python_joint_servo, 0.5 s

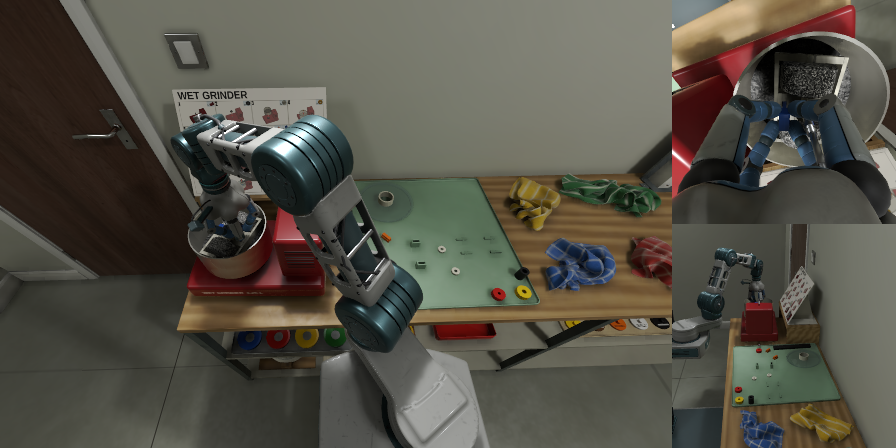R joints -33 -19 24 92 0 64 24, 456 416 189, 0 0 -100, 89 46 0, 19, tips 0 -18 157, 20 0 157, 0 19 157, -20 0 157. Torso joints 589. Base. Camera 15 163 775, 62 0 -79, -1 -100 0
arm.servo_j([-0.574, -0.332, 0.427, 1.601, 0.007, 1.114, 0.417])
arm.gripper.move(0.019)
arm.move_thumb(0.000, -0.018, 0.157)
arm.move_index(0.020, 0.000, 0.157)
arm.move_middle(0.000, 0.019, 0.157)
arm.move_ring(-0.020, 0.000, 0.157)
torso.move(0.589)
base.move(0.000, 0.000, 0.000)

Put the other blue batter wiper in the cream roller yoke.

arm.servo_j([-0.570, -0.334, 0.450, 1.624, 0.006, 1.067, 0.416])
arm.gripper.move(0.022)
arm.move_thumb(0.000, -0.021, 0.157)
arm.move_index(0.022, 0.000, 0.158)
arm.move_middle(0.000, 0.021, 0.157)
arm.move_ring(-0.022, 0.000, 0.157)
